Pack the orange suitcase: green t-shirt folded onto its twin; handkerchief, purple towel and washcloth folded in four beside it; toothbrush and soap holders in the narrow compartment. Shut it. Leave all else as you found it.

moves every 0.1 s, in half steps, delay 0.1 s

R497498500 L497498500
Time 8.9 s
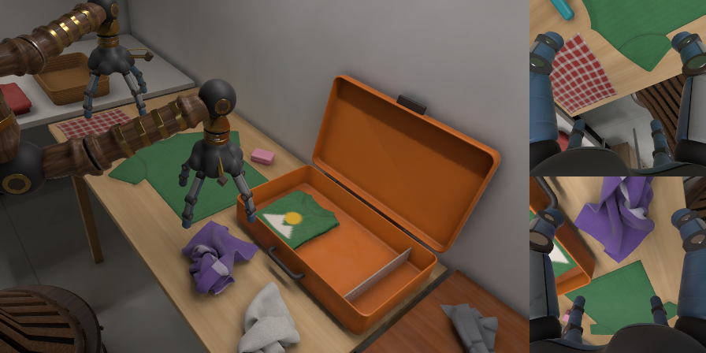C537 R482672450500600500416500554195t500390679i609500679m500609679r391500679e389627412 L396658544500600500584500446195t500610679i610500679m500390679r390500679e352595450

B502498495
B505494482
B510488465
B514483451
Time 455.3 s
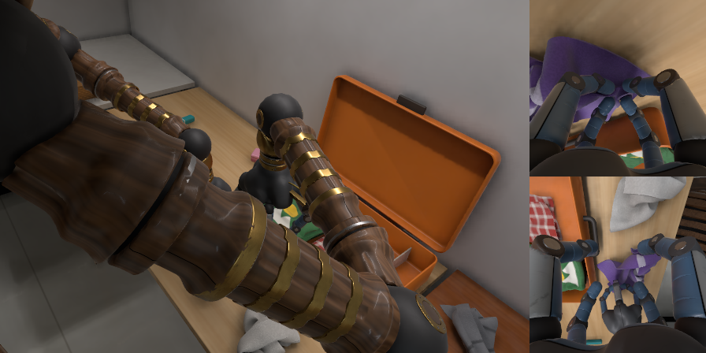C537 R514659414500600500401500510089t500446679i554500679m500554679r446500679e543599314 L481704454517598502426512566020t500522674i517500671m500482672r482500672e380600495

L499500499t500504503i504500504m500497503r497500503
Lt500495498i493500497m499509496r509499496
Lt500483491i477500486m500524486r524500485
Li480500488r521500487
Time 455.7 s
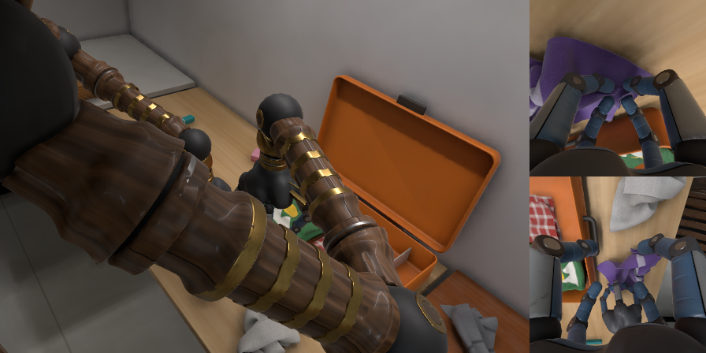C537 R514659414500600500401500510089t500446679i554500679m500554679r446500679e543599314 L481704454517598502426512566023t500523675i519500674m500481674r481500674e380600495

Lt500510506i512499507m499489507r490499506
Lt500505503i502497502m499498502r500499501
Lt500497499i492498496m499509496r511499495
Lt500490495i486499493m500514492r515499492
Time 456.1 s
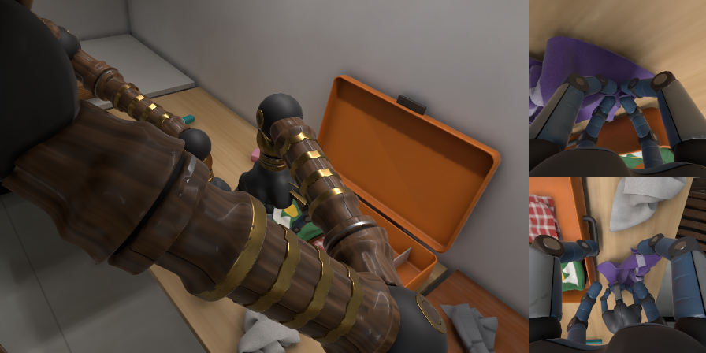C537 R514659414500600500401500510089t500446679i554500679m500554679r446500679e543599314 L481704454518598502426512566022t500523676i519501675m500481676r481501676e380600495

Lt500486493i481500489m500520488r520499488
Lt500488493i481498488m499520487r521499487
Lt500488493i481498487m499521486r522499486
Lt500488493i481497488m499521486
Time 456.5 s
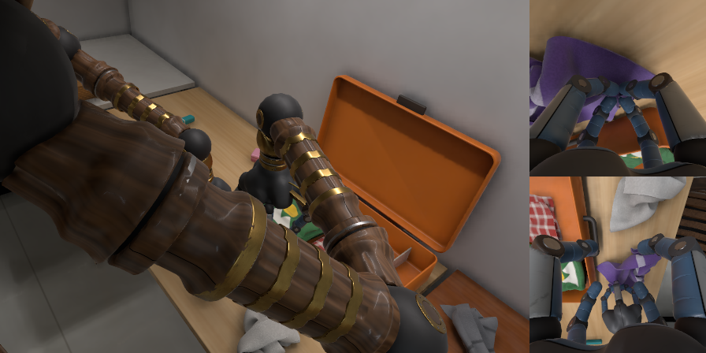C537 R514659414500600500401500510089t500446679i554500679m500554679r446500679e543599314 L481704454518598502426512566011t500516674i512503672m501486673r486501674e380600495

hold
Lr522499486
Lt500488493m499522486
hold
hold
Li481497487r523499485
hold
Lt500487492
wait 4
L499490499
L496480499e504486510
L494472497
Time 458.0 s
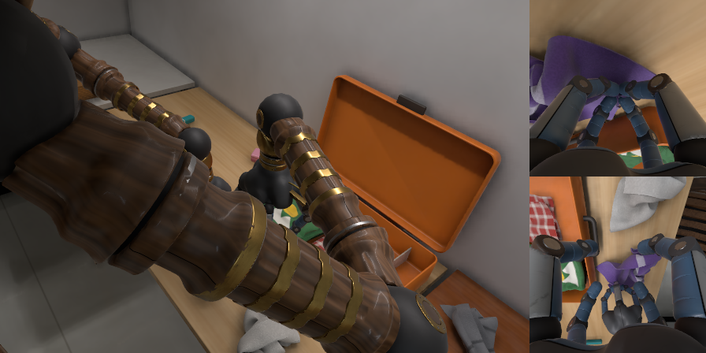C537 R514659414500600500401500510089t500446679i554500679m500554679r446500679e543599314 L481703454518598502426512566010t500515674i512503673m501486674r486501674e380600495

L493466499
L492458500
L490452501
L489446503
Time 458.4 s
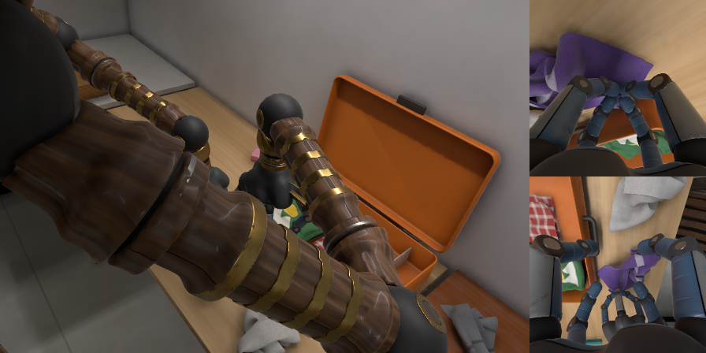C537 R514659414500600500401500510089t500446679i554500679m500554679r446500679e543599314 L480695454518598502426512566010t500515674i512503673m501486674r486501674e379596498

L487444504500502503500
L486444506499502504500
L486444509499500507500
L484444510499500507500
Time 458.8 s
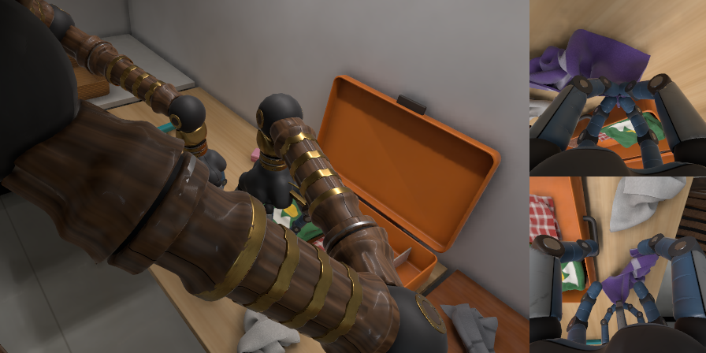C537 R514659414500600500401500510089t500446679i554500679m500554679r446500679e543599314 L477682456516599501426511566010t500515674i511503673m501486674r486501674e376590502

L483446509499500507500
L482446510500500508500
L479446513500500508500
L479446513499500507500
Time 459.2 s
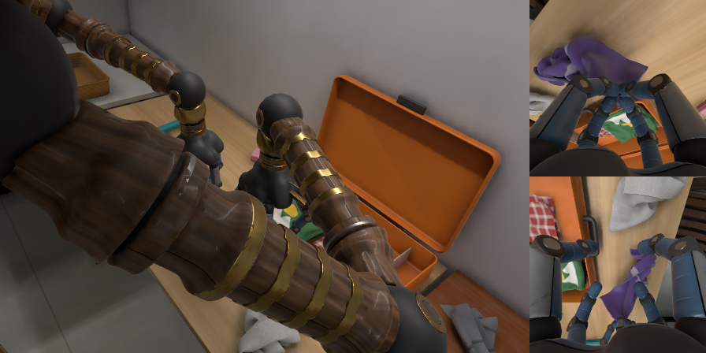C537 R514659414500600500401500510089t500446679i554500679m500554679r446500679e543599314 L473670459510599501425507566010t500515674i511503673m501486674r486501674e375583506

L477448514500500506500
L476448516500500506500e494460517
L475448517499500507500
L476452518499500507500
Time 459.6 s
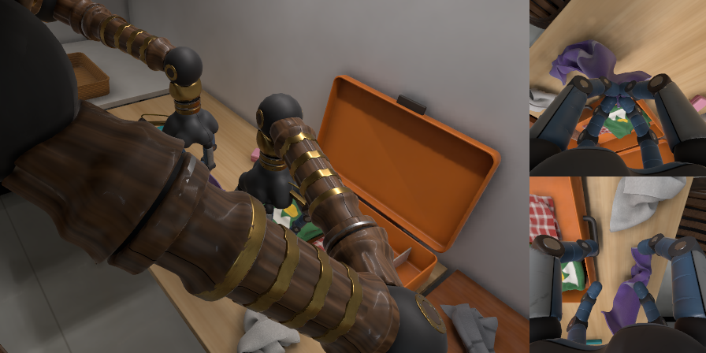C537 R514659414500600500401500510089t500446679i554500679m500554679r446500679e543599314 L467659463506600501425504566010t500515674i511503673m501486674r486501674e372575510

L476456516499500507500
L480462514500500506500
L482468513500500506500
L486474509
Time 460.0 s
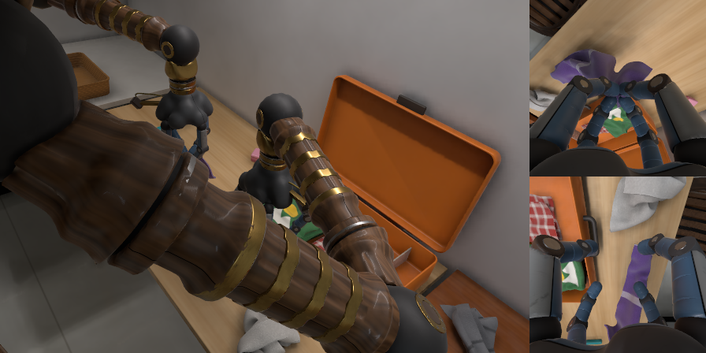C537 R514659414500600500401500510089t500446679i554500679m500554679r446500679e543599314 L462650466502600500425501566010t500515674i511503672m501486674r486501674e369568512

L489482506500500503500
L494492503
L497496500
hold
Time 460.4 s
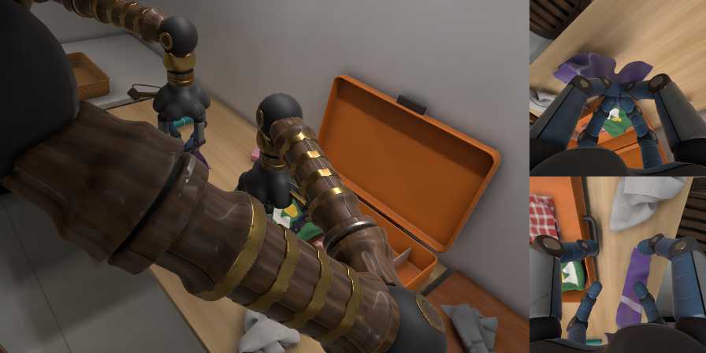C537 R514659414500600500401500510089t500446679i554500679m500554679r446500679e543599314 L461646468501600500425500566010t500515674i511503672m501486674r486501674e367565513

hold
hold
hold
hold
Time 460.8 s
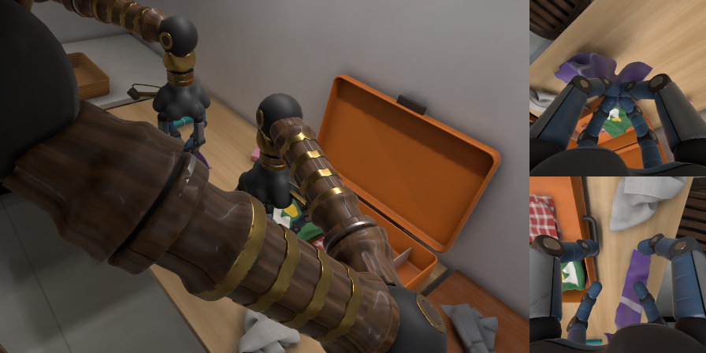C537 R514659414500600500401500510089t500446679i554500679m500554679r446500679e543599314 L461646468500600500425500566010t500515674i511503672m501486674r486501674e367565513

hold
hold
hold
hold
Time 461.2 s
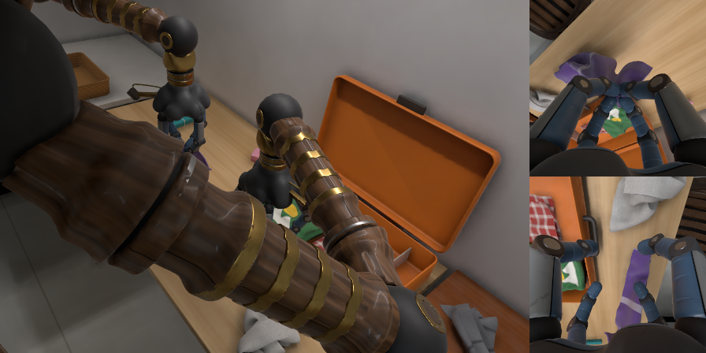C537 R514659414500600500401500510089t500446679i554500679m500554679r446500679e543599314 L461646468500600500425500566010t500515674i511503672m501486674r486501674e367565513

hold
hold
hold
hold
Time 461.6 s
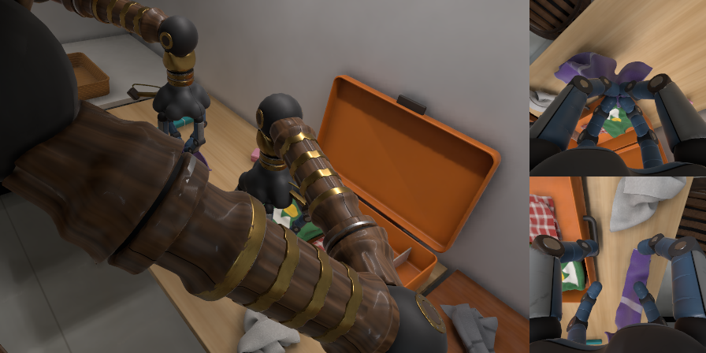C537 R514659414500600500401500510089t500446679i554500679m500554679r446500679e543599314 L461646468500600500425500566010t500515674i511503672m501486674r486501674e367565513

hold
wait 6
R499498499t500501500i499500500m500499500r501500500 L500498497500502500500
R497496500504502501500t500505500i495500500m500495500r505500500 L500494500500506500500
R494492503508504503500 L499488504500510500500
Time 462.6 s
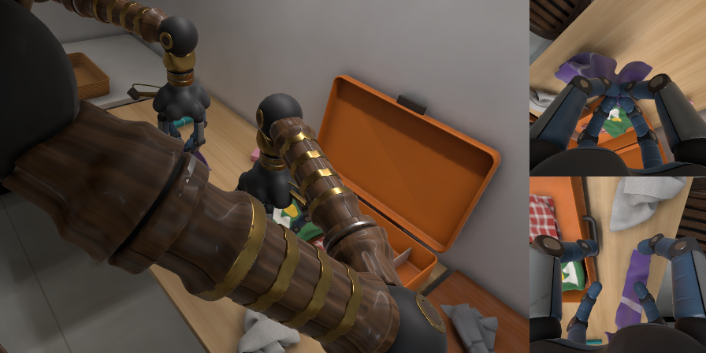C537 R514659414500600500401500510089t500446679i554500679m500554679r446500679e543599314 L461646468500600500425500566010t500515674i511503672m501486674r486501674e367565513

R492488506510504504500t500505500i495500500m500495500r505500500 L496484507500516497500
R489486506513504504500t500505500i495500500m500495500r505500500 L496480510500522497500
R484484510517506506500t500501500i498500500m500498500r502500500 L496476513500526497500m499522485
R484482513520508508500t500507498i490500497m500490497r510500497 L497472514499530496500
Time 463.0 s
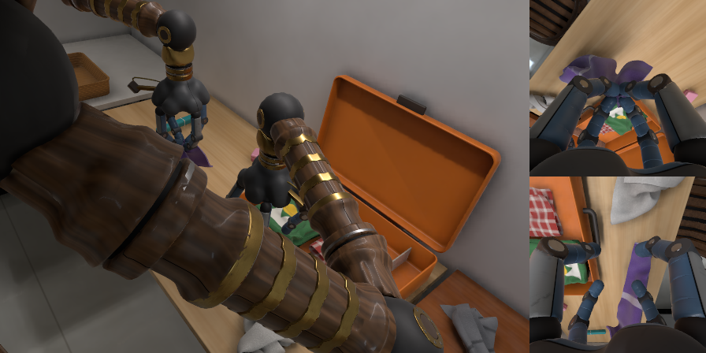C537 R512657416498600508401497513077t500452679i548500679m500548679r452500679e541601311 L460643470502600500434501575010t500515674i511503672m501486674r486501674e365561514

R482480513521508510500t500502500i498500500m500498500r502500500 L499470516500534494500
R482480513523508508500t500504499i494500499m500494499r506500499 L497470517501536496500
R479478516524508510500t500508498i489500497m500489497r511500497 L497470517499536496500e486460506
R480478517524508510500t500499501i502500501m500502501r498500501 L499470518499536496500e484464504
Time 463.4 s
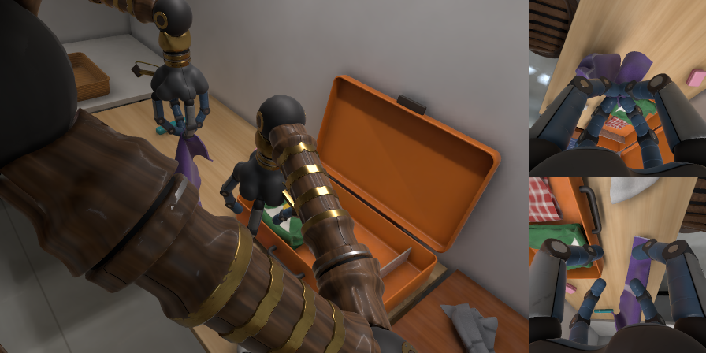C537 R508653420492597524402488518067t500456678i543500678m500543678r457500678e537607304 L460637474505600499455503589010t500515674i511503672m500486674r485502674e361554515

R482480516524510510500 L500470520500536494500e487470501
R480480514524510510500 L500470520500536494500e489476500
R479480516524508510500t500498500 L501470518500536494500e489476500
R479478516525508508500i501500500m500501500 L503472517501536496500
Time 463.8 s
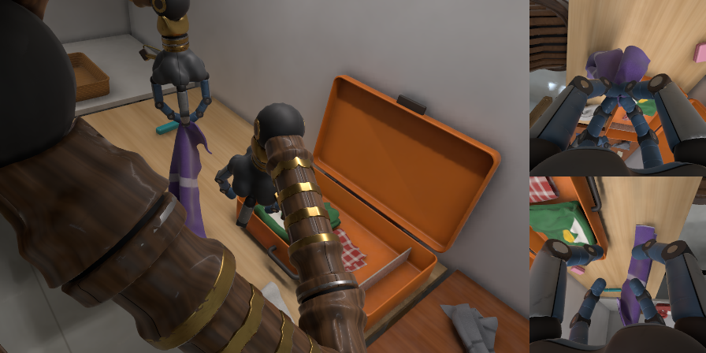C537 R504648424488590541405477522068t500456679i544500679m500544679r456500679e529613296 L460631479508600497482505598010t500515674i510503672m499486674r485502674e357547516

R480478514524510507500 L503474517501536496500m501523485
R480480514523510508500 L506472517499536496500
R480480514524508510500 L507472518499536496500
R482480516524508510500 L509474517500536494500
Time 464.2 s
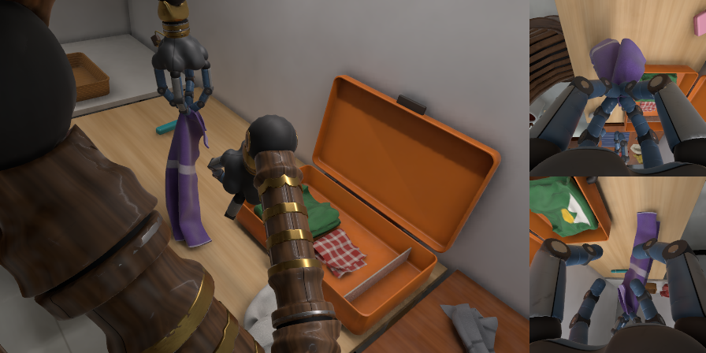C537 R499643429486580558409467523070t500455679i545500679m500545679r455500679e520619290 L461625483510599494511505599010t500515674i509503672m499485674r485502674e354542516

R479480516524508510500 L510474516501536493500
R479480516524508510500 L510474513504536493500
R480480514524510510500 L509474514504536493500i484497489
R480480514524510510500 L510474516504536493500e499482501
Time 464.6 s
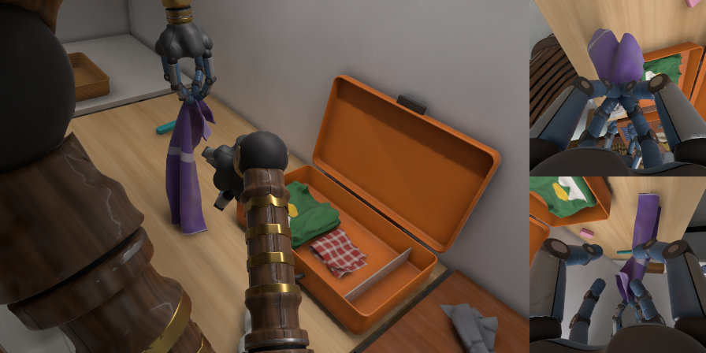C537 R495638434484567572413456522070t500455679i545500679m500545679r455500679e510625284 L464619487513599492538502592010t500515674i509503671m498485674r485502674e353539516

R479480516524508510500 L511476517504534493500
R479480516524508510500 L514476517504534493500
R480478517523508508500 L513476518503536492500
R480480514523508508500 L511476517503536492500
